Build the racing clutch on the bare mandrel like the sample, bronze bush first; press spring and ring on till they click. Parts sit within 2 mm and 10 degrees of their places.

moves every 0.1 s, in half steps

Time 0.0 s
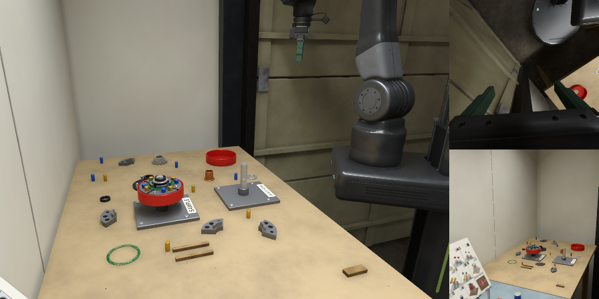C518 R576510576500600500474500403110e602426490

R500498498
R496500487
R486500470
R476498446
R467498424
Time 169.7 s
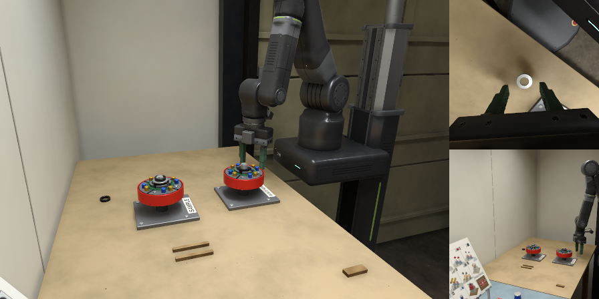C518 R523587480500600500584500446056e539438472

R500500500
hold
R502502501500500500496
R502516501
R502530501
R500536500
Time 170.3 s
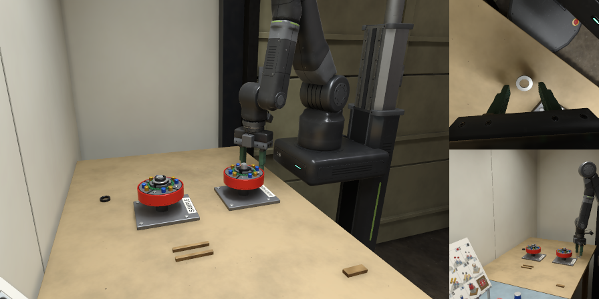C518 R523591480500600500584500446052e535441468

R500532500
R502518501
R502504501
hold
hold
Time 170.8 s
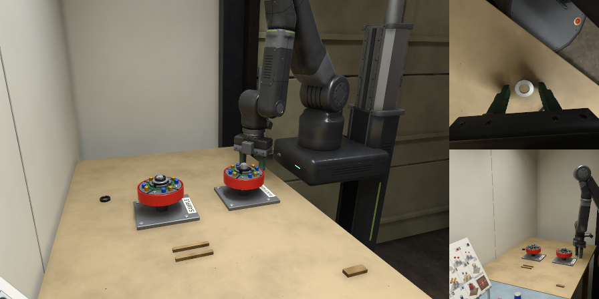C518 R523595480500600500584500446052e530445464

R502500501500500500460
R502500501500500500460
R502498501500500500460
hold
R500500500500500500465
hold
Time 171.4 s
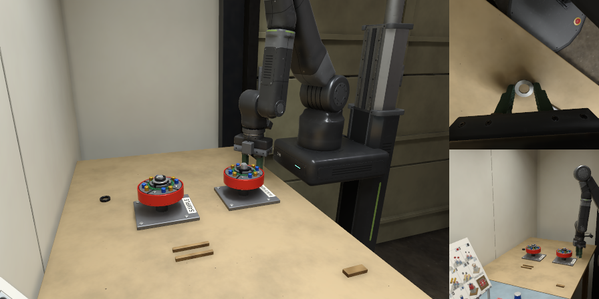C518 R523595479500600500584500446035e530445464

R502496501
R502478501
R500458500
R498438493500502500500
R497426482500504500500
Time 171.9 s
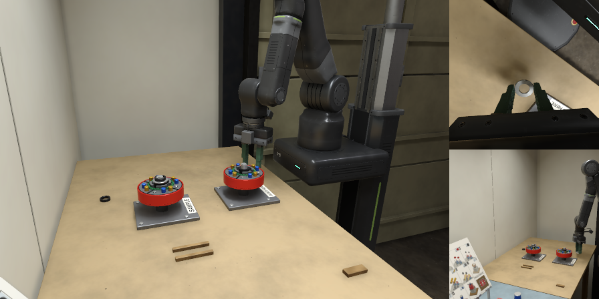C518 R523587479500600500584500446035e540437472

R492420464500506500500
R486422443500508500500
R481438425500512500500
R477456411498514499500
R474474405498514499500
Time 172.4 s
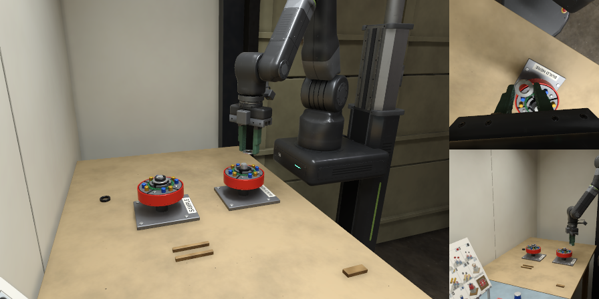C518 R518567459500600500578500437035e559428480

R475490410500514500500
R481502430500512500500
R488508455497508500500
R494506479
R500502494
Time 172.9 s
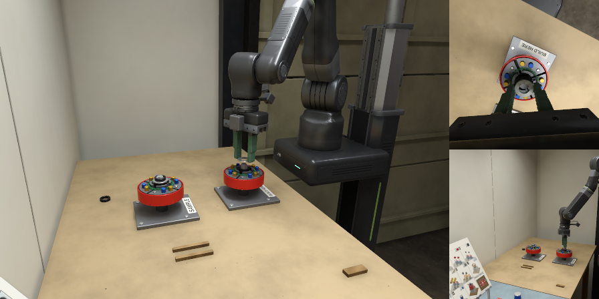C518 R514568445500600500572500431035e556431472

hold
hold
R500506503
R500510503
R500510503
R502508501
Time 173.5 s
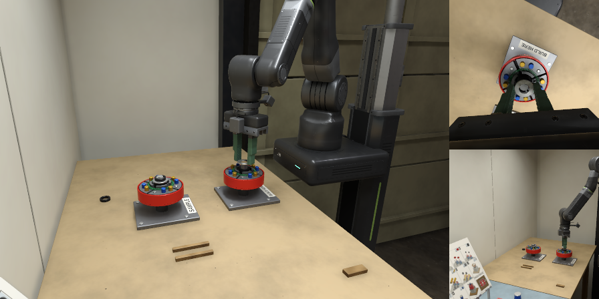C518 R514570445500600500573500431035e555432471

R502510501
R502510501
R500512503
R500514503
R502508501
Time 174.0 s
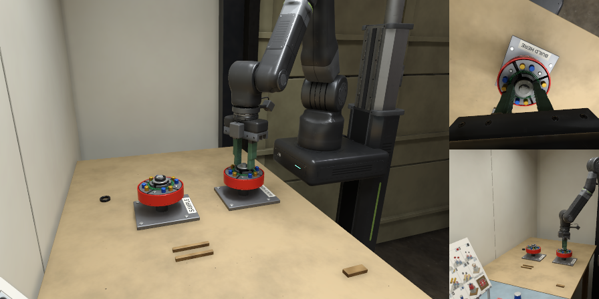C518 R514573445500600500573500431035e553434468

hold
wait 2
R499500502500500500513
hold
R502500501
hold
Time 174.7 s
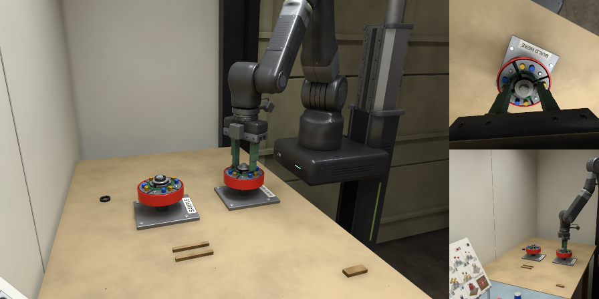C518 R514574445500600500573500431048e552434468

hold
hold
R499488502
R499466502
R479458500500502500500
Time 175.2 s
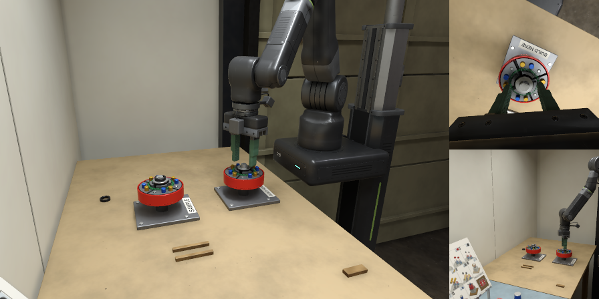C518 R513569445500600500572500431048e554432471

R443466498
R413482496500504500500
R400498496500506500500
R396506494500506500500
R393508495500504500500
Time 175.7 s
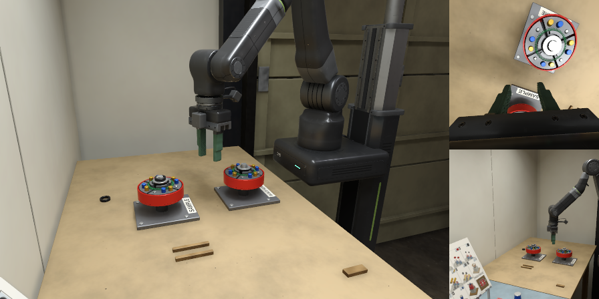C518 R491567444500600500570500428048e543436470

R393508495502504501500
R395508496502506501500
R395506496499506502500
R393506495499506502500
R396508494
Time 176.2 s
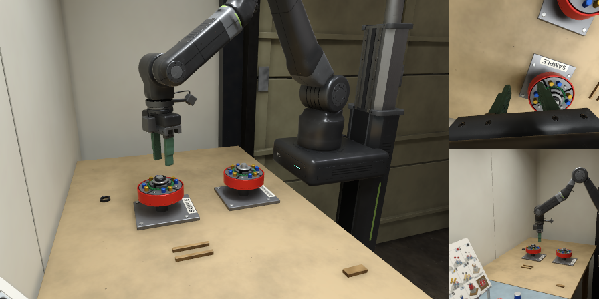C518 R458569442501600500566500425048e525448466

R396512494500504503500
R399524494500506503500
R405540497500506500500
R410550496500504500500
R416552496499504502500
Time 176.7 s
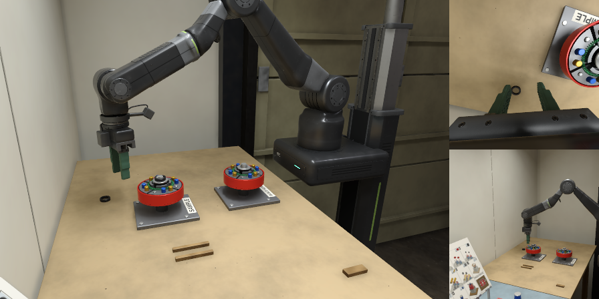C518 R431579440501600500562500422048e506467463

R430546495
R450534499499502502500
R472520499500502503500
R490506499
hold
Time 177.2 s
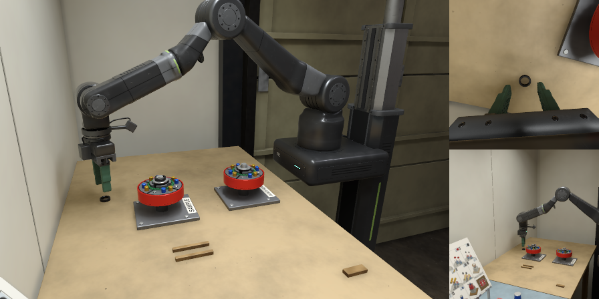C518 R421586439500600500561500421048e498480461

hold
hold
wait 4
R504516501500500500495
R504534501
R502540501
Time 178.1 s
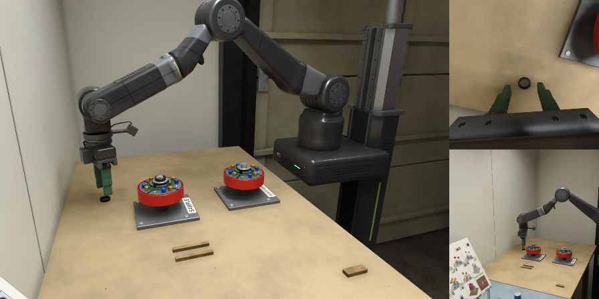C518 R421590439500600500561500421048e497481461

R500534500
R502520501
hold
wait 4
R502498501500500500460
R502498501500500500460
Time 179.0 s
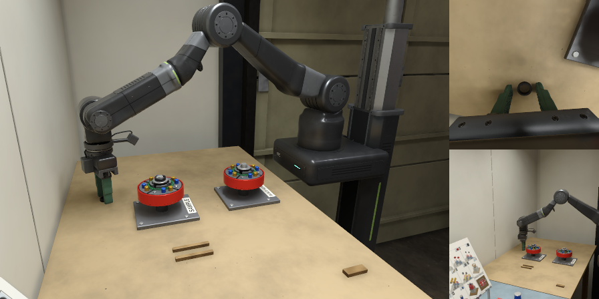C518 R421595439500600500561500421043e496484460

R502498501500500500460
hold
R502498501500500500474
hold
R502488501
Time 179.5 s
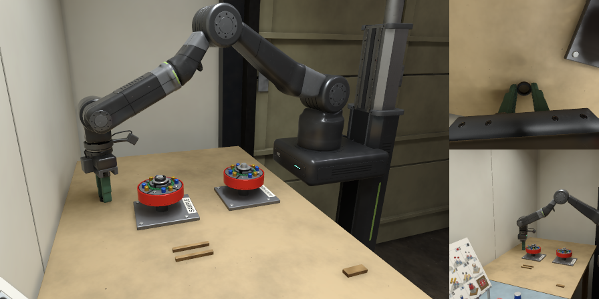C518 R421595439500600501561500421026e496484460

R503470500
R507450501
R517436502
R540434503500502500500
R567442505
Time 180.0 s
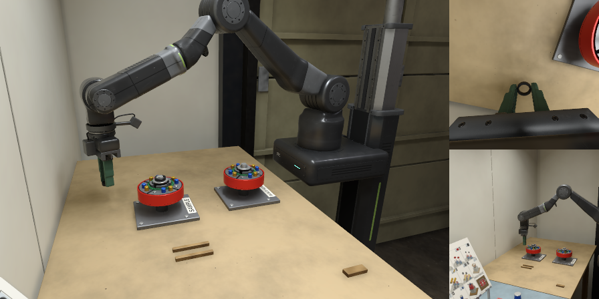C518 R425582440500600500560500420026e501474462

R585448505498502499500
R591452508498504499500
R594460508
R597470507501502498500
R600480507501504498500
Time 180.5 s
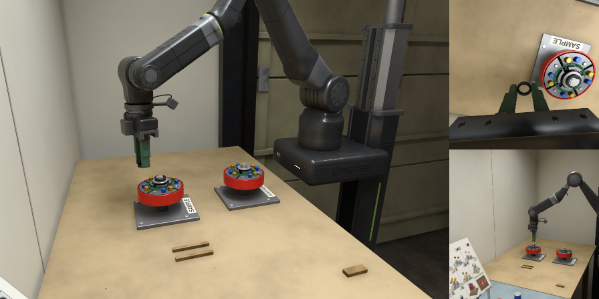C518 R450570441500600500558500419026e519453465

R601488506500504500500
R601492506500504500500
R601492509
R601492509498502499500
R601492509498504499500
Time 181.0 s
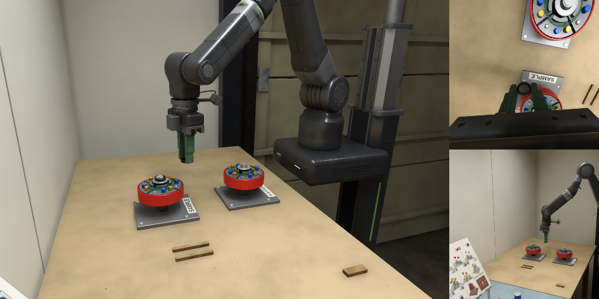C518 R478568443499600500556500417026e536441468

R603492507501504498500
R603492507
R600494507500502500500
R596496509498504499500
R578502507
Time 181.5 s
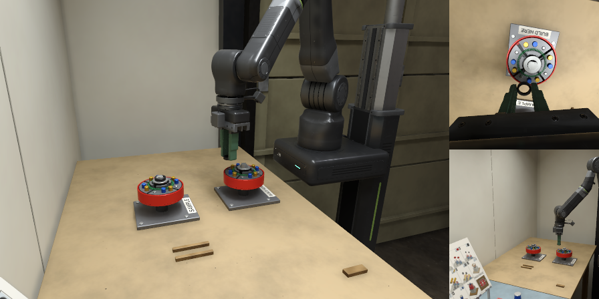C518 R503567444499600500553501415026e552432472

R557506505
R534506503501502498500
hold
R502500501
hold
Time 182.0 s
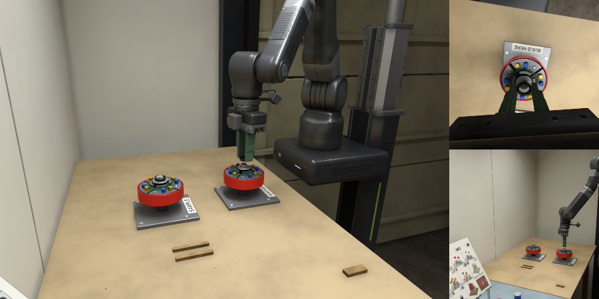C518 R514568445500600501552500415026e556431472

hold
hold
R500506500
R500512500
R502512501
R500510503499500502500
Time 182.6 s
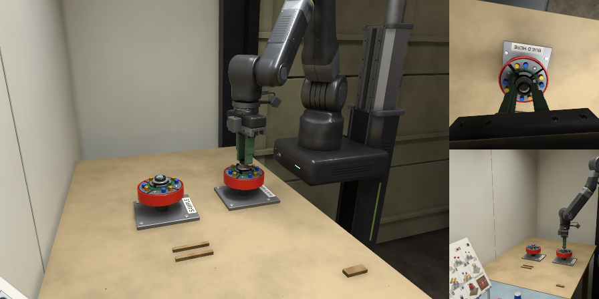C518 R514569445500600501552500415026e555432471

R500510503
R502512501
R502516501
R502516501
R502512501
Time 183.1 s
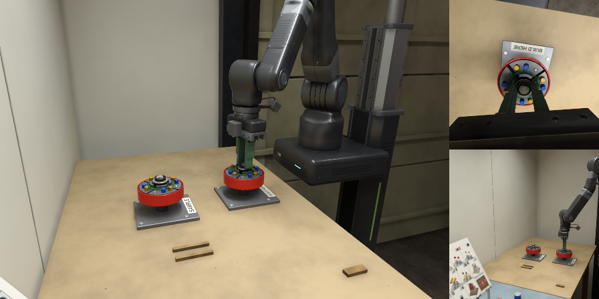C518 R514572445500600500552500415026e553433469

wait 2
R500506500
R500502500
R500496500
R500492500
R500490500
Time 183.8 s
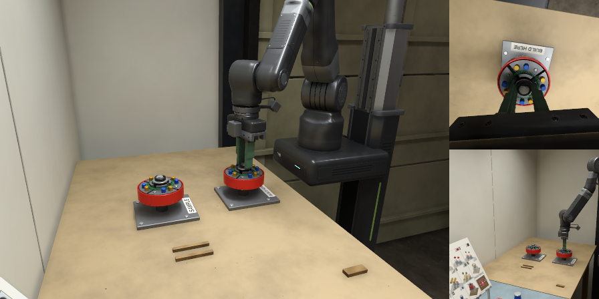C518 R514572445500600500552500415026e553433469

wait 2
R500490500500500500540
R500490500500500500540
R500490500499500502540
R500490500499500502540
R503492503500500500540
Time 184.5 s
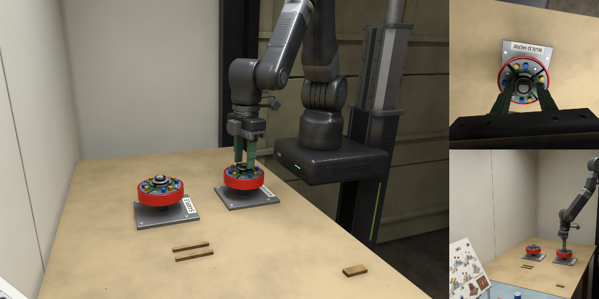C518 R514571445500600500552500415055e554433470

R503500503500500500520
hold
hold
R500500503
hold
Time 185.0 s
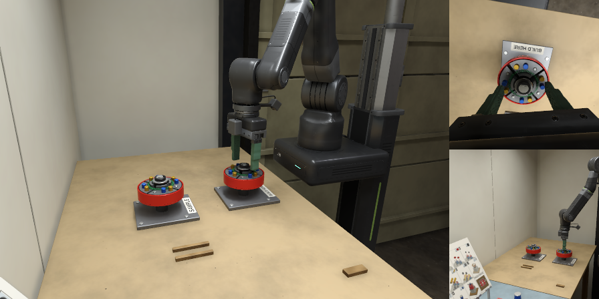C518 R514571445500600500552500415075e554433470

R500490503
R502470501
R509448505
R519428511
R527416518
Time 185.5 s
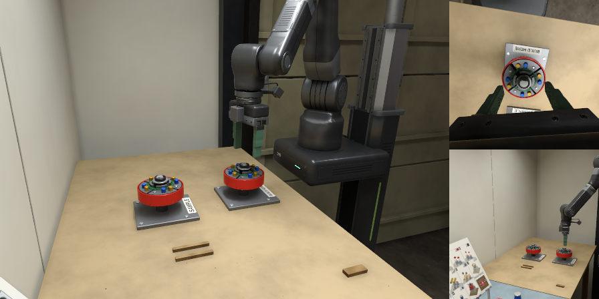C518 R515563446500600500552500415075e562428479

R533416523
R530430521
R522450514
R512470508
R505488504
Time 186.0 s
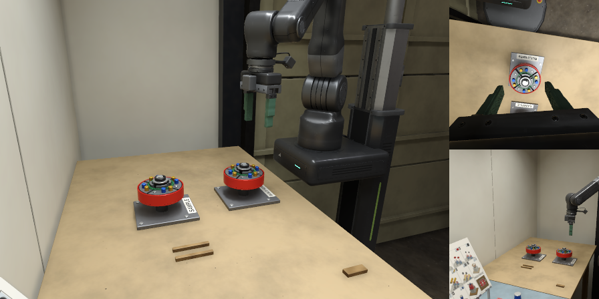C518 R523544451499600500552500415075e575424495

hold
R500500500
hold
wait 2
R499502502
hold
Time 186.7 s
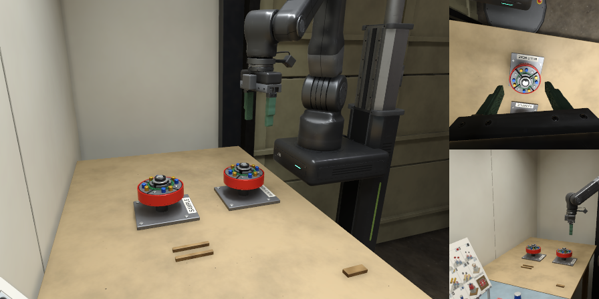C518 R522544451500600500552500415075e575424495

hold
hold
R500498500
hold
hold
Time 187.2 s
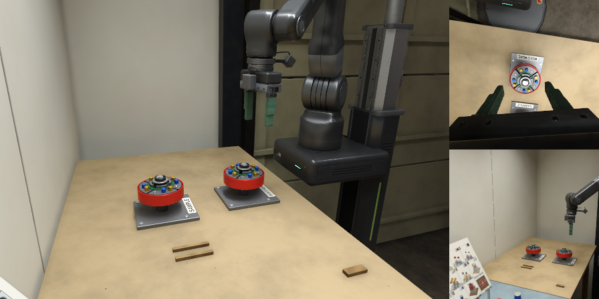C518 R522544450500600500552500415075e575424495

hold
hold
hold
hold
hold
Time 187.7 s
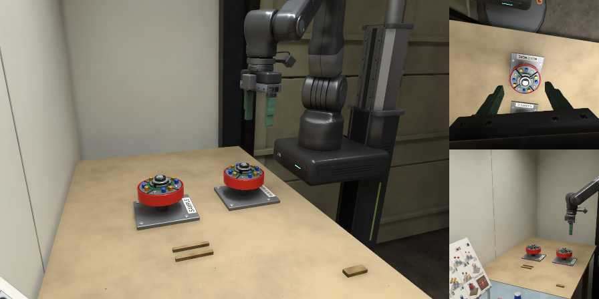C518 R522544450500600500552500415075e575424495

done
